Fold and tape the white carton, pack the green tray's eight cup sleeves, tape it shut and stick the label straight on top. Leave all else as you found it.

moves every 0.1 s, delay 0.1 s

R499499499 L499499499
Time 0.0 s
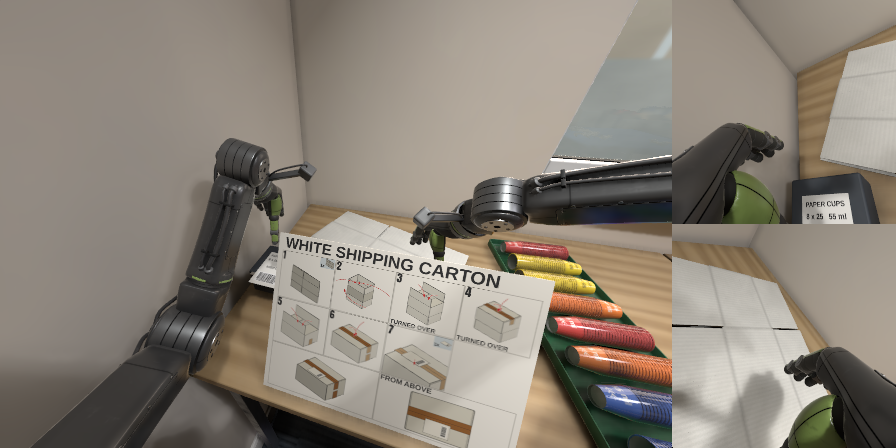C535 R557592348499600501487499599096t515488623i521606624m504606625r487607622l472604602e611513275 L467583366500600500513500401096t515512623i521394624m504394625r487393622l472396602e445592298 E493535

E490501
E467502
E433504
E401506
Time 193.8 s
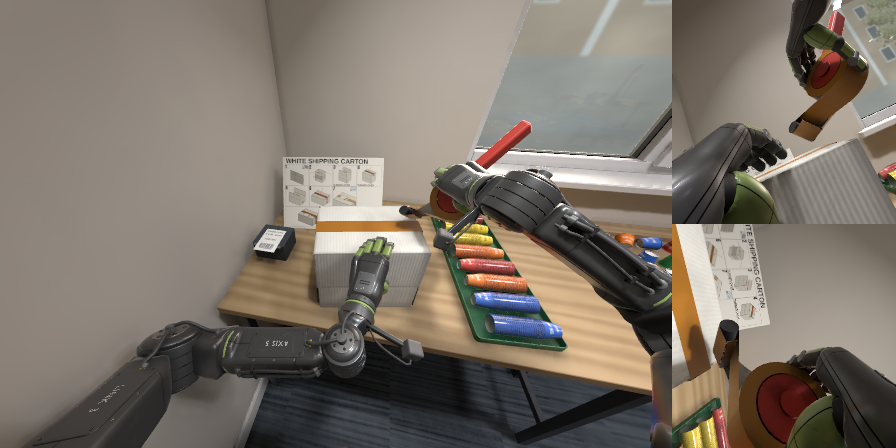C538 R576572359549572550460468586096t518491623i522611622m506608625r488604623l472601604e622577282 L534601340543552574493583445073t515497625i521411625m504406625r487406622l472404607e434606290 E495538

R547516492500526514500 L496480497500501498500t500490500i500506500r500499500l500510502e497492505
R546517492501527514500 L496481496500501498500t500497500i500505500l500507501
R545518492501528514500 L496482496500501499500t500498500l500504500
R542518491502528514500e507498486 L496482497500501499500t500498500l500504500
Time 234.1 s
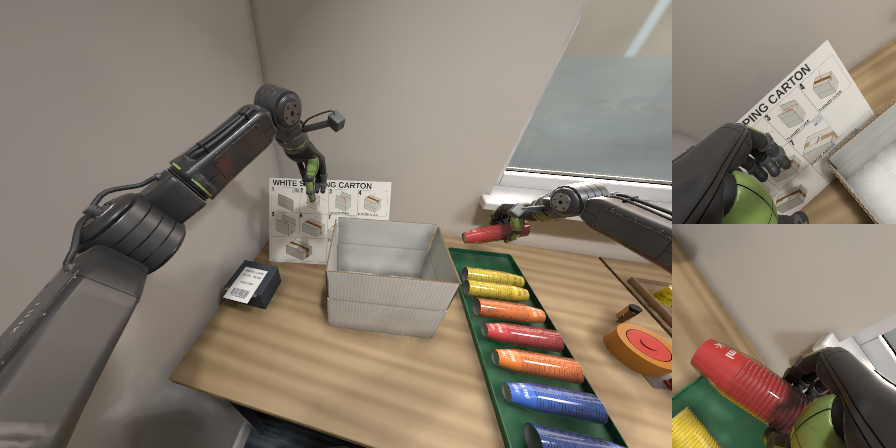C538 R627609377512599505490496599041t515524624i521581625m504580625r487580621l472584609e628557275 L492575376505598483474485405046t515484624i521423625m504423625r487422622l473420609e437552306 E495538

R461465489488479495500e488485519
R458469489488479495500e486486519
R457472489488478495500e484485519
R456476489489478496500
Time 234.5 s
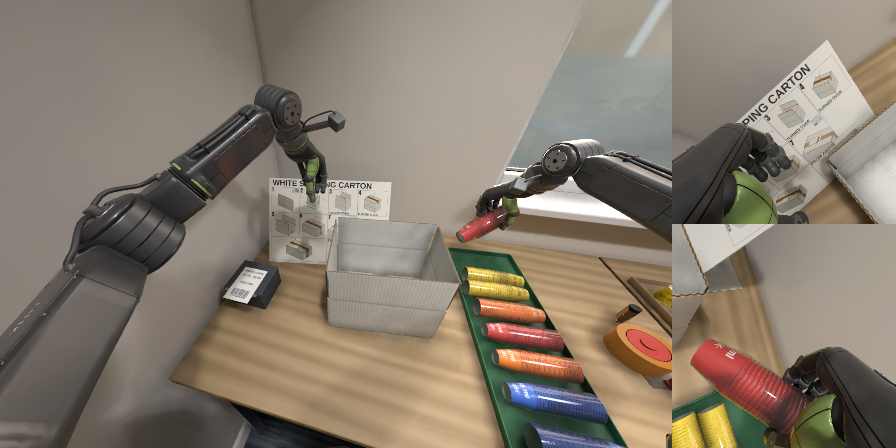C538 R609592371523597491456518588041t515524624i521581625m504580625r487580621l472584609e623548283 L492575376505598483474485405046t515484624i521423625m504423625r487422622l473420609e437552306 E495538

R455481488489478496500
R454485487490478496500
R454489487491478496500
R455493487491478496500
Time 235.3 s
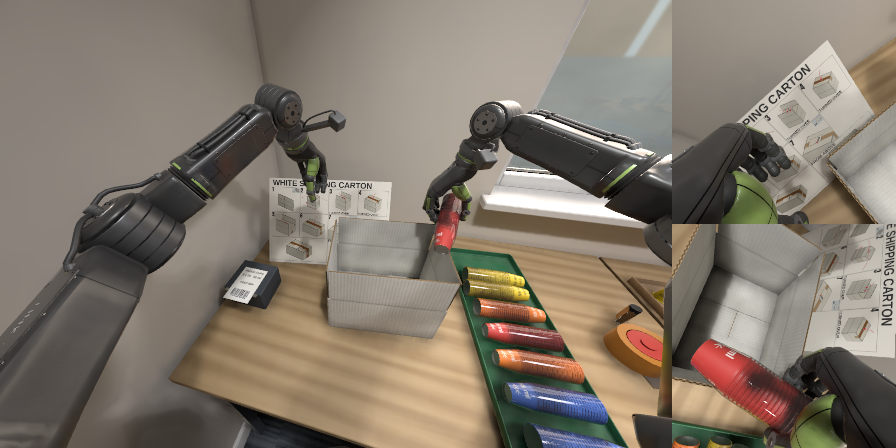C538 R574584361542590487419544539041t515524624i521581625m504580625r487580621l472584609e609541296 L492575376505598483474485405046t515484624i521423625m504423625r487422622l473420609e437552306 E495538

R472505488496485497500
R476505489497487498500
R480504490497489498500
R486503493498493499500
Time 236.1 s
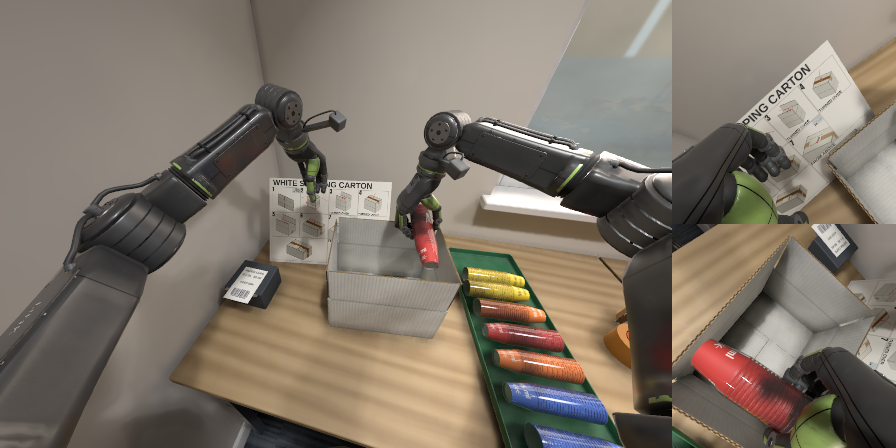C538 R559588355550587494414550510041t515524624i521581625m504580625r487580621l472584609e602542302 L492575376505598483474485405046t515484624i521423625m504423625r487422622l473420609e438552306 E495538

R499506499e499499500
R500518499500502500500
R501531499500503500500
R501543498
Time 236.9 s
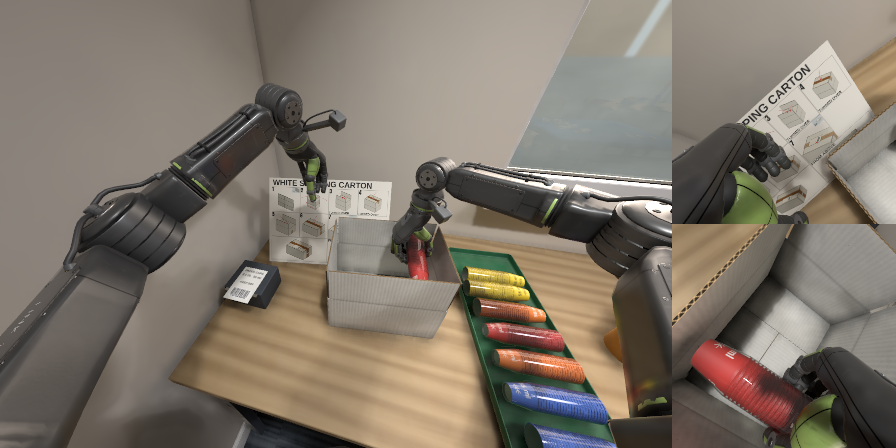C538 R560616355550586492415551512041t515524624i521581625m504580625r487580621l472584609e603554303 L492574376505598483474485405046t515484624i521423625m504423625r487422622l473420609e437552306 E495538

R499554498
R499547499
R499537499e494516502
R499527498e494511503
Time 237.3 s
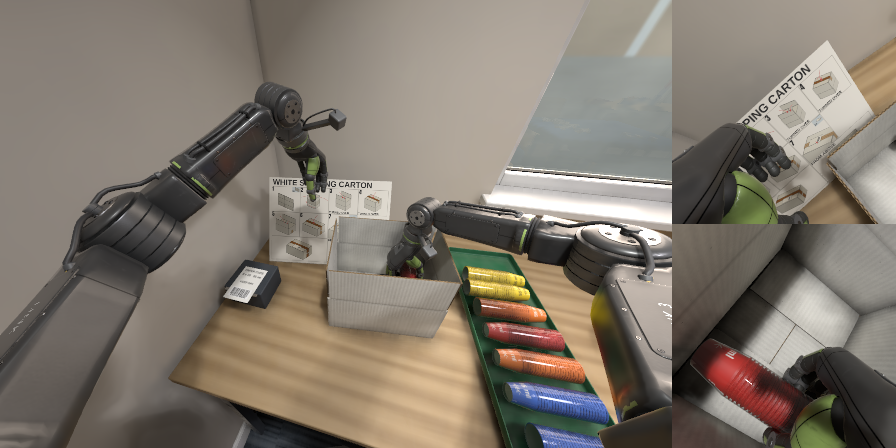C538 R560640355550586492415551512041t515524624i521581625m504580625r487580621l472584609e601564304 L492574376505598483474485405046t515484624i521423625m504423625r487422622l473420609e437551306 E495538

R499518499
R499512498
R499504499t500505499i500497500m500499500
Rt501500500i500501500m500499500
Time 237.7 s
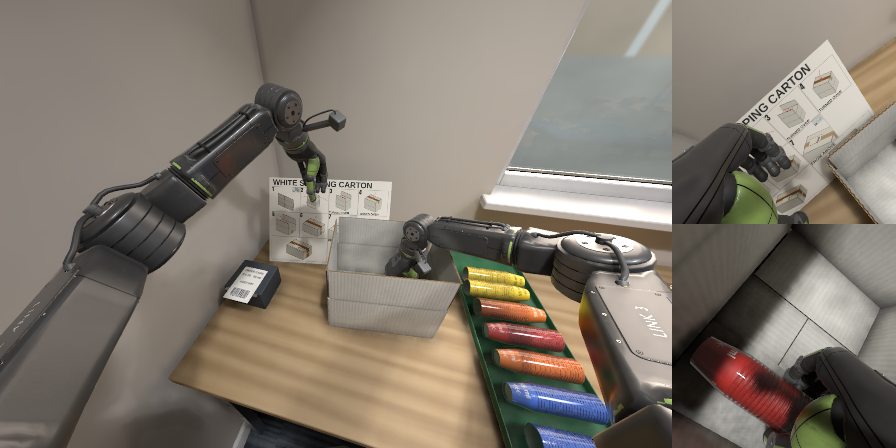C538 R560647355550586493415551512041t515524624i521580625m504580625r487580621l472584609e600567305 L492574376505598483474485405046t515484624i521423625m504423625r487422622l473420609e438552306 E495538

Rt501498500i500503500m500502500r500502500l500502500
Rt500497500i500506500m500505500r500505500
Rt500490500i500508500m500507500r500506500l501503500
Rt500488500i500510500m500504500r500502500l500501500
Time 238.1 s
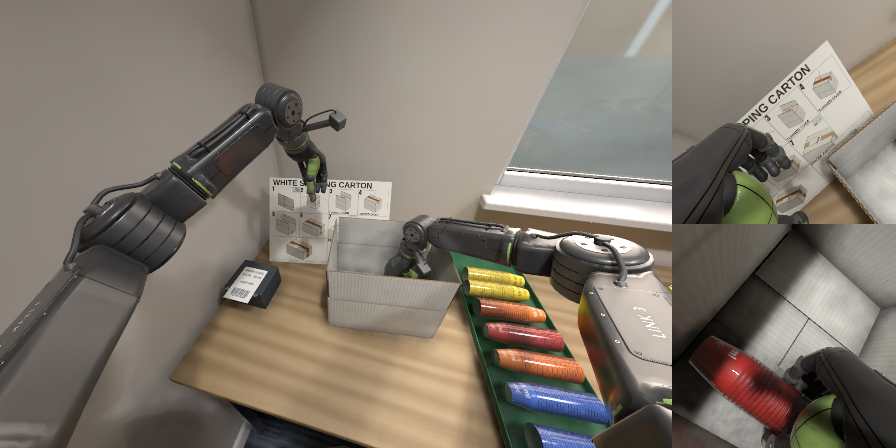C538 R560647356550586493414550512045t515521624i521580625m504582625r487582621l472585609e600567305 L492574376505598483474485405046t515484624i521423625m504423625r487422622l473420609e438552306 E495538

R499501499i500511500
Rt500496500i500512500m500503501l500499500
Ri500513500
Ri500514499m501504500
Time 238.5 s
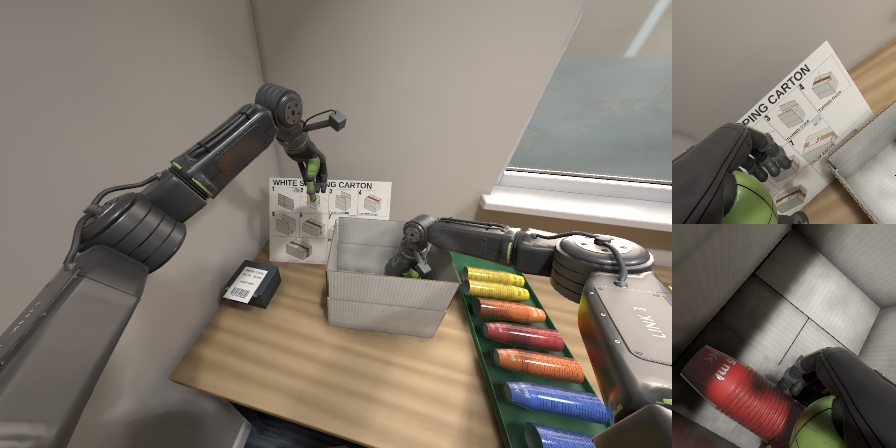C538 R560647356550586493414550512058t515510624i521582625m504584625r487584621l472586609e600567305 L492574376505598483474485405046t515484624i521423625m504423625r487422622l473420609e438552306 E495538

Ri500515499m501504500
Ri500516499
Ri500516499
Ri500517498
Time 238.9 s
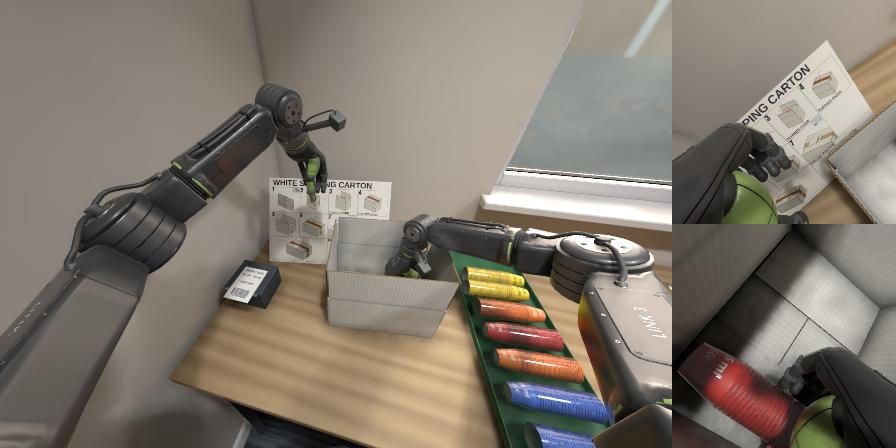C538 R560647356550587493414550512060t515510624i521583626m505586625r487584621l472586609e600567305 L492574376505598483474485405046t515484624i521423625m504423625r487422622l473420609e438552306 E495538

Ri500518498
Ri500518498m499502501
Ri500518498m499501501
Ri500518498
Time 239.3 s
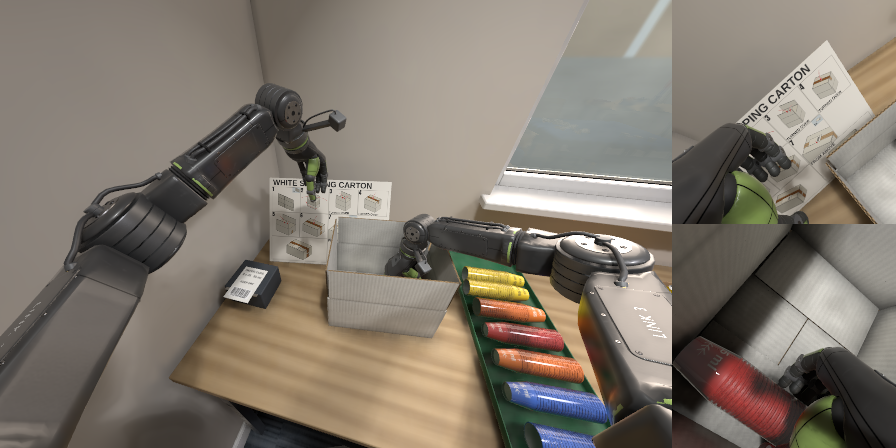C538 R559647356549587493414550512061t515510624i521585625m504587625r487584621l472586609e600567305 L492574376505598483474485405046t515484624i521423625m504423625r487422622l473420609e438552307 E495538

Ri499518497
R500503498500500499500i499518497
Rm500500499
R500502498i500517498m500499499
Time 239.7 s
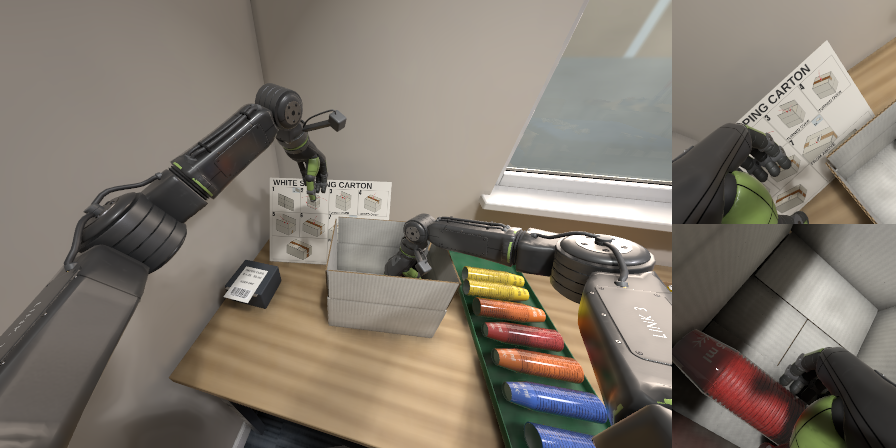C538 R559647356549587493414550512063t515510624i521588625m504587626r487584621l472586609e601567305 L492574376505598483474485405046t515484624i521423625m504423625r487422622l473420609e438552307 E495538

R500497499m500497499
R499488499m500497500
R499474499i500511498
R500459499i500492501
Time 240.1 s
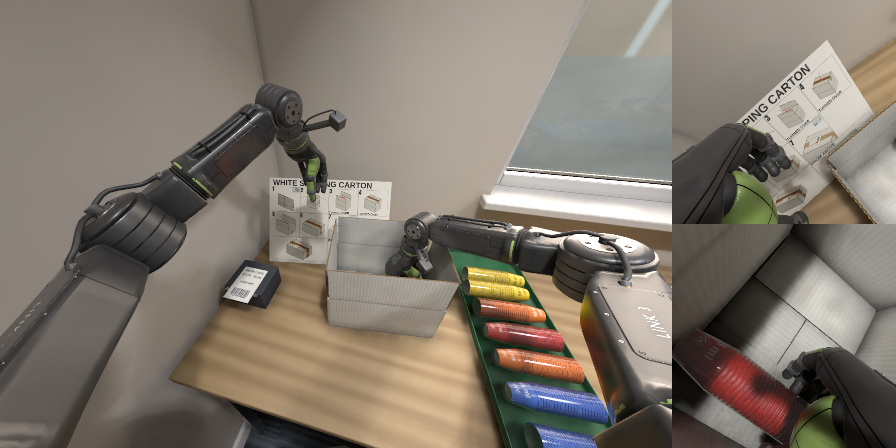C538 R559643355549587493414550512069t515510624i521603623m504584625r487584621l472586609e601565304 L492575376505598483474485405046t515484624i521423625m504423625r487422622l473420609e438552306 E495538

R500448498i500482502e505476498
R499443498i500482502e503474498
R499441499e501473498
R499442499
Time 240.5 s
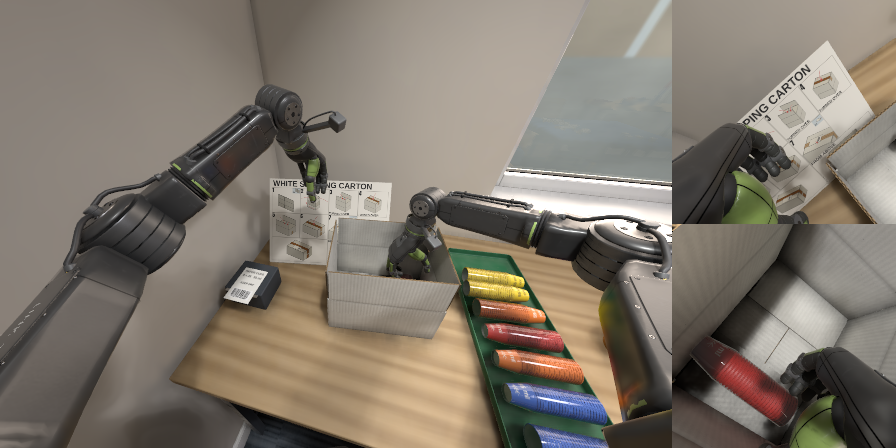C538 R560622355549587493414550512060t515510624i521586625m504584625r487584621l472586609e604554302 L492575376505598483474485405046t515484624i521423625m504423625r487422622l473420609e437553306 E495538

R499441499
R503443501501502500500t500497500i500503500m500504500r500504501l501502500
R515447503503509502500
R527453506505516505500t500497500r500503500e515483484
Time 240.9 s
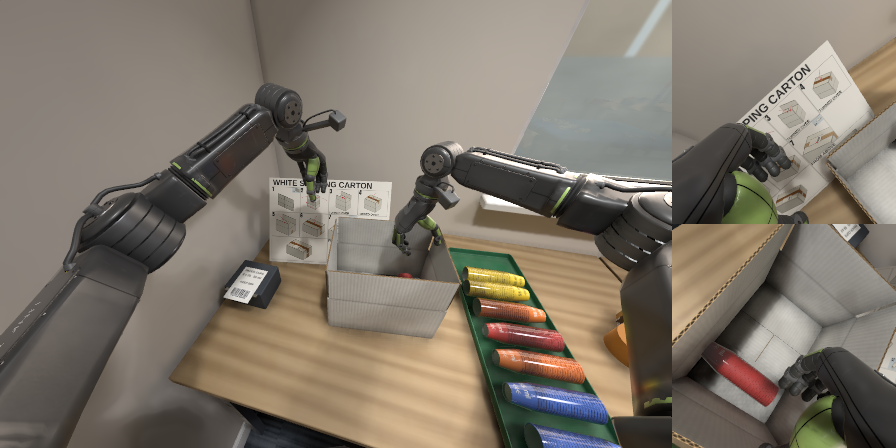C538 R560599356549587493414550513060t515509624i521584626m504584625r487585621l473586609e604546301 L492574376505598483474485405046t515484624i521423625m504423625r487422622l473420609e438552306 E495538

R534461509507520506500l500502500
R536468510507521507500
R538478511507522507500
R539486513507523506500
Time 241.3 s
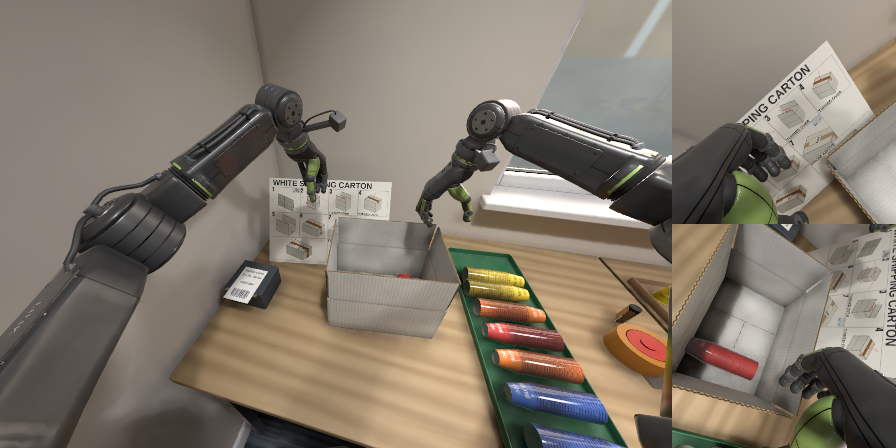C538 R574582359538592489417539541065t515507624i521587626m504587625r487588621l473589609e612541294 L492575376505598483474485405046t515484624i521423625m504423625r487422622l473420609e437552306 E495538

R540496512507523506500
R541505511507523506500
R541514510507523506500e515508485
R540520508506522505500
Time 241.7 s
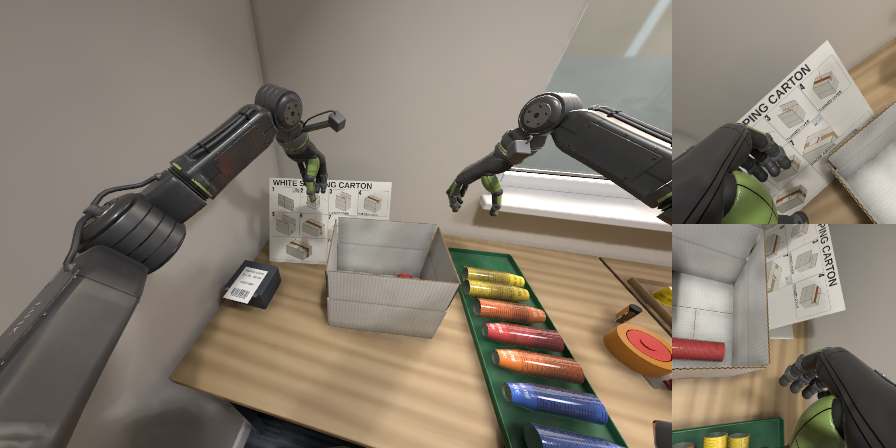C538 R594581366522597488437524574066t515507624i521587626m504587625r487588621l473590609e621545284 L492575376505598483474485405046t515484624i521423625m504423625r487422622l473420609e437552306 E495538

R539525507506522505500
R539530506505522504500
R537532504505520504500
R535533503505519504500
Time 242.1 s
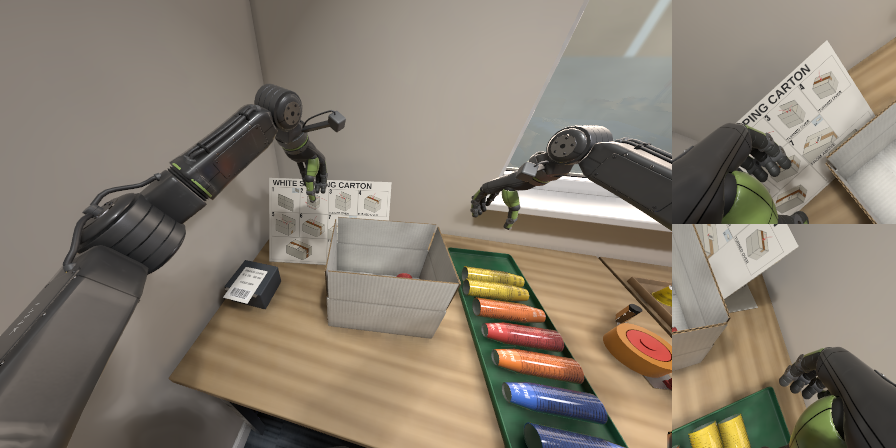C538 R609591369512599490461514591066t515507624i521587626m504587625r487588621l473590609e625550280 L492575376505598483474485405046t515484624i521423625m504423625r487422622l473420609e437552306 E495538

R534533503505519503500
R532532502505518502500
R529530502504517502500
R525527502503515502500
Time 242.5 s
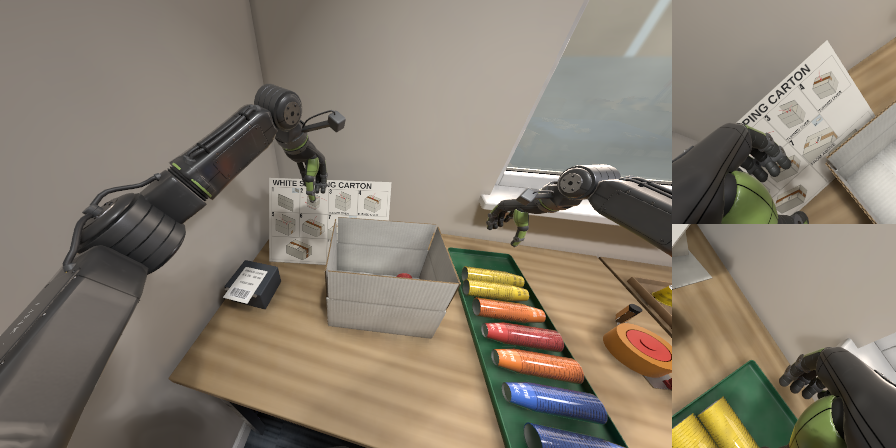C538 R626608371504600495491506599066t515507624i521587626m504587625r487588621l473590609e629557274 L492575376505598483474485405046t515484624i521423625m504423625r487422622l473420609e437552306 E495538

R522524502503513501500
R520520501503512501500e500504501
R517516501503510501500e499503503
R512512501502508500500e498503504
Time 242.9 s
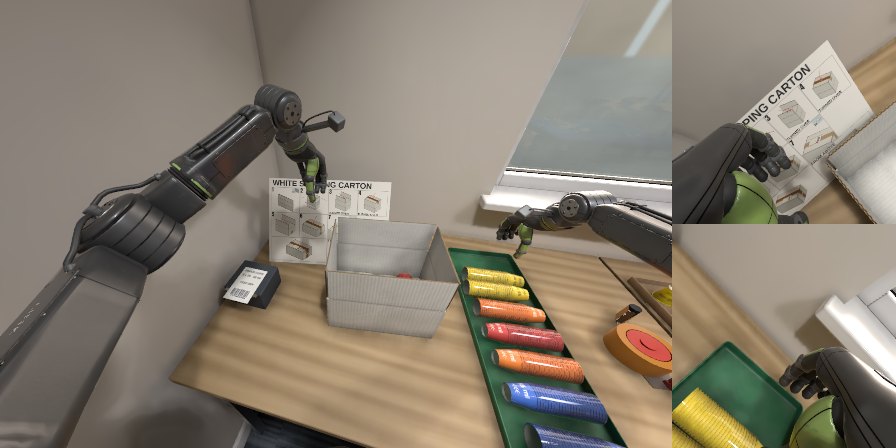C538 R636619373500600499511501599066t515507624i521587626m504587625r487588621l473590609e629559274 L492575376505598483474485405046t515484624i521423625m504423625r487422622l473420609e437552306 E495538

R505506500501504500500
hold
hold
hold
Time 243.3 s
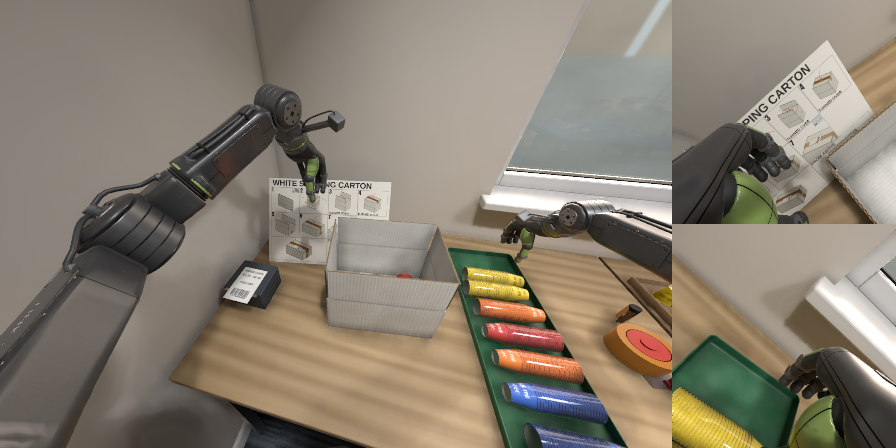C538 R639622373500600500516500599066t515507624i521587626m504587625r487588621l473590609e629560275 L492575376505598483474485405046t515484624i521423625m504423625r487422622l473420609e437552306 E495538

R499498498
R499499498t500502500i500499500m500498500r500498500l500498500
R498510495491502501500t500504500m500499500
R496526489478503504500t500502500m500499500
R495535490480502504500t500503500i500499500m500499500r500499500
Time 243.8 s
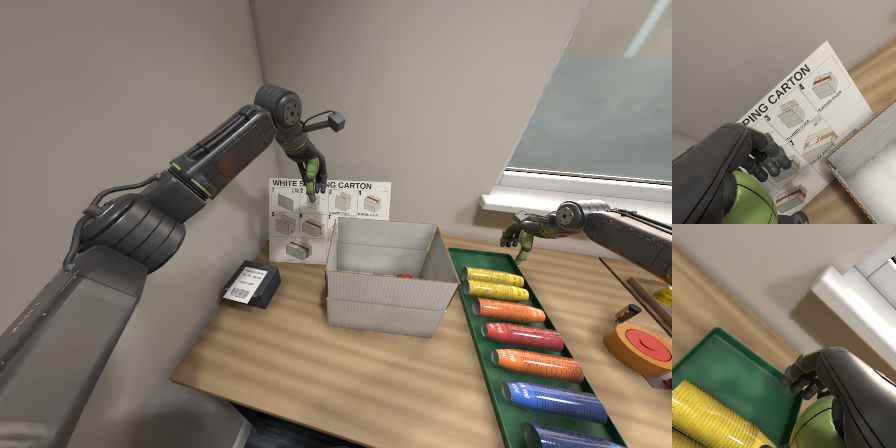C538 R638628371497599484518516597062t515509624i521586626m504586625r487586621l473587609e625561282 L492575376505598483474485405046t515484624i521423625m504423625r487422622l473420609e437552306 E495538

R496538495491501501500t500499500i500499500
R499535497t500499500m500499500
R499530497500500500500t500499500
R499524498
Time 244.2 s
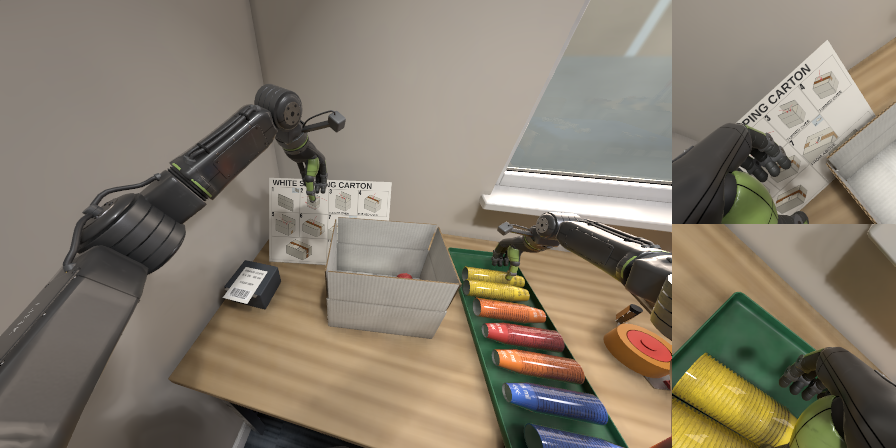C538 R638642369495597476519525595062t515509624i521585626m504586625r487586621l473588609e621566286 L492575376505598483474485405046t515484624i521423625m504423625r487422622l473420609e437552306 E495538

R499518499
R499512499
R498507499t500503500i500498500m500498500r500497500l500497500
R498502499t500505500i500496500m500495500r500495500l500495500
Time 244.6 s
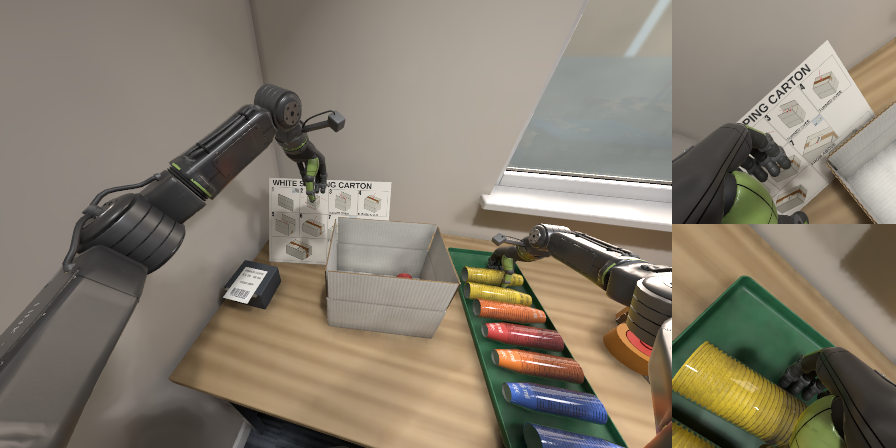C538 R638650369495597476519524595060t515509624i521584626m504585625r487585621l473587609e618572288 L492575376505598483474485405046t515484624i521423625m504423625r487422622l473420609e437552306 E495538

R499501497t500505500i500495500r500495500l500495500
Rt500505500m500495500r500495500l500495500
Rt500504500i500495500m500495500r500495500l500495500
Rt500504500i500495500m500495500r500495500l500495500
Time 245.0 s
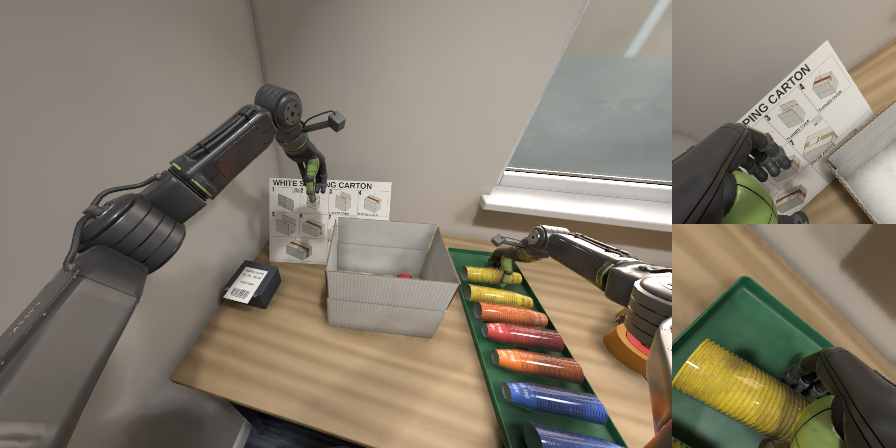C538 R638650370495597477519524595049t515515624i521580625m504579625r487579621l473580609e618572289 L492575376505598483474485405046t515484624i521423625m504423625r487422622l473420609e437552306 E495538

Rt500499500i500495500m500495500r500495500l500495500
Ri500495500m501500500r501500500l500495500
Ri500495500m500501500r500501500l500495500
Ri500495500l500495500
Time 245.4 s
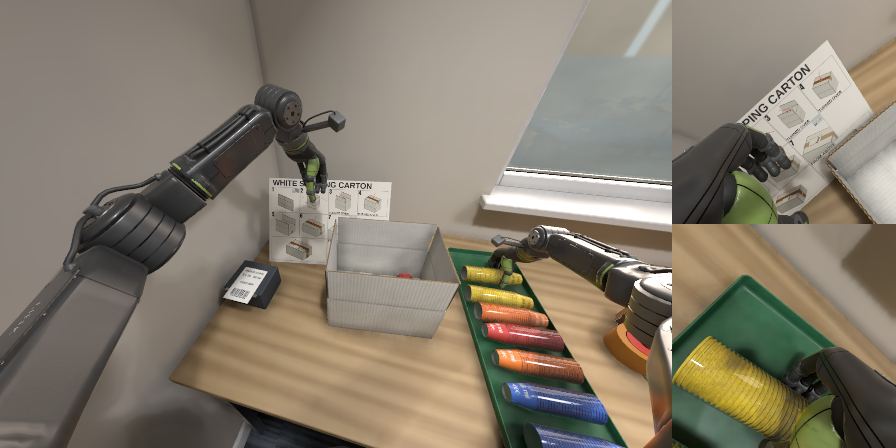C538 R638650369495597476519524595047t515513624i521574625m504577625r488576621l473573609e618572288 L492575376505598483474485405046t515484624i521423625m504423625r487422622l473420609e437552306 E495538

Rt500505500i500499500m500498500l500499500
Rt500510499i500498499m500497499r500499500
Rt501515498i500496499m500496499
Rt501512498
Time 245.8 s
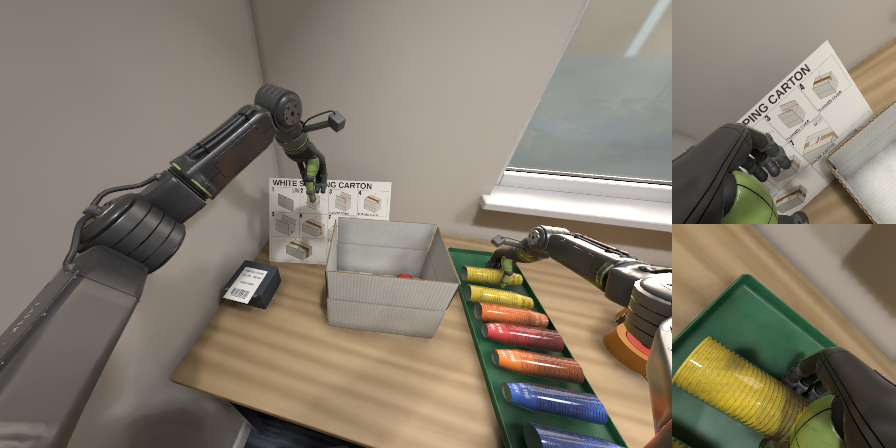C538 R638650369495597476519524595044t515516624i521574625m504575625r487576621l473572609e618572288 L492575376505598483474485405046t515484624i521423625m504423625r487422622l473420609e437552306 E495538

Rt500512499i500493499m500496500r500499500l500498500
Rt500510499m500495500r500499500l500497500
hold
Rt500510499r500499500l500499500
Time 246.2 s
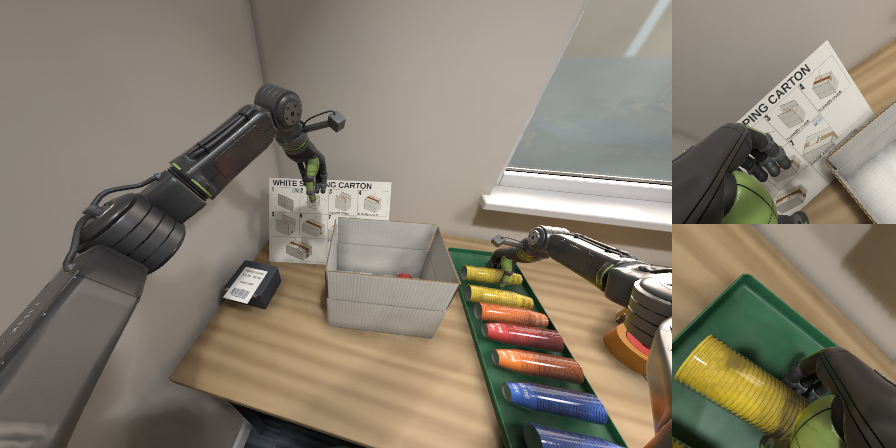C538 R638650369495597476519524595041t516517624i521573625m504573625r487575621l472571609e618572288 L492575376505598483474485405046t515484624i521423625m504423625r487422622l473420609e437552306 E495538

hold
hold
R499498499
hold
R499499499
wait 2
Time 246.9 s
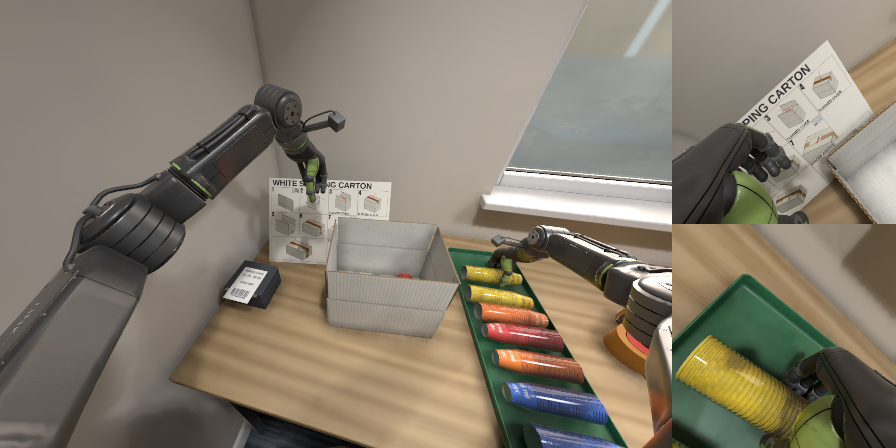C538 R638650369495597476519524595040t516518624i521572625m504573625r487575621l472571609e618572289 L492575376505598483474485405046t515484624i521423625m504423625r487422622l473420609e437552306 E495538

R498494499
R499487499t500512498i500492499m500496499r500499500l501499500e501492500
R499475498e505485497
R499464498
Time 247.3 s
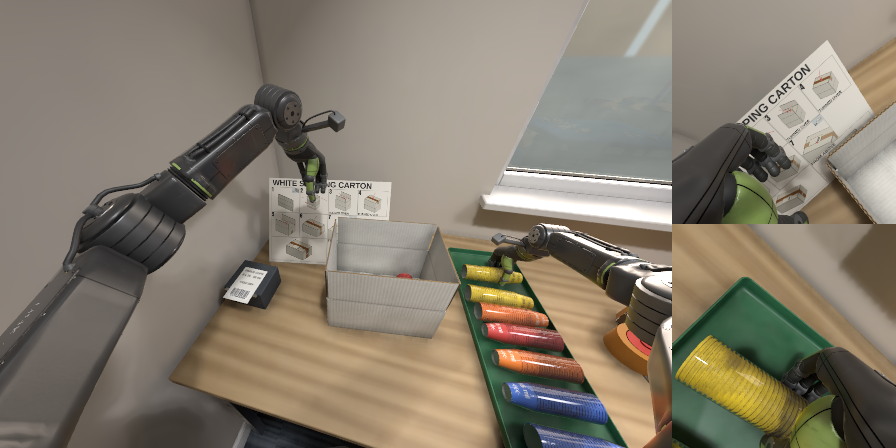C538 R638647369495597476519525595039t516518624i521572625m504573625r487574621l473570609e619568287 L492575376505598483474485405046t515484624i521423625m504423625r487422622l473420609e437552306 E495538

R499454499
R497449499500499499500
R487449497499491498500
R476451495498482497500
